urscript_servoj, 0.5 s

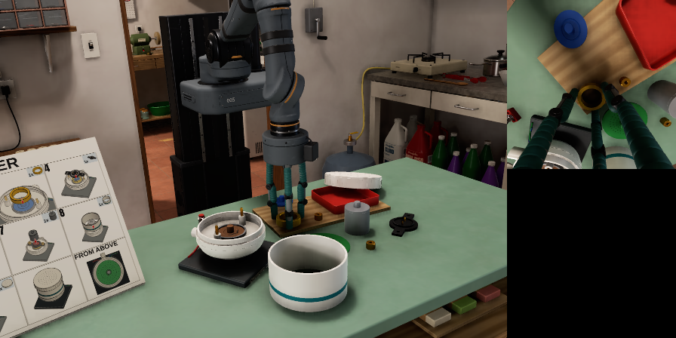R joints 15 -10 48 120 -3 14 -11, 531 -73 30, 0 0 -100, -3 100 0, 54. Torso joints 864. Camera 1381 -588 499, -84 43 -33, 47 88 -6
servoj([0.2687, -0.1705, 0.8434, 2.0900, -0.0566, 0.2405, -0.1924])
rq_move(147)
set_torso([0.864])

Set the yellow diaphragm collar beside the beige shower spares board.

servoj([0.2713, -0.1722, 0.8545, 2.0890, -0.0438, 0.2260, -0.1988])
rq_move(126)
